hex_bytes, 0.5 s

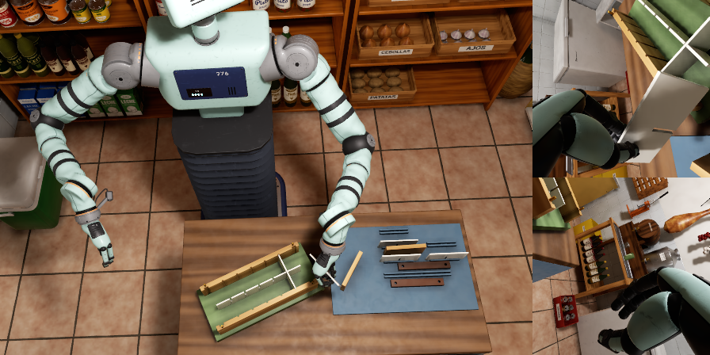R -499 1284 418, -15 91 -39, 59 -24 -77, 24, tips 13 21 105, 18 57 105, 3 57 105. L 119 1316 363, 39 90 -20, 70 -15 70, 0, tips 13 -32 104, 18 -43 106, 3 -46 105. Base. Camera 1487, -4 89 45, 100 4 0

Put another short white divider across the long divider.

7FC7FD802800800800B3E800800800800800800800800800B403A55E48BF7BBAC2FFF800800800800800800800800800800800800
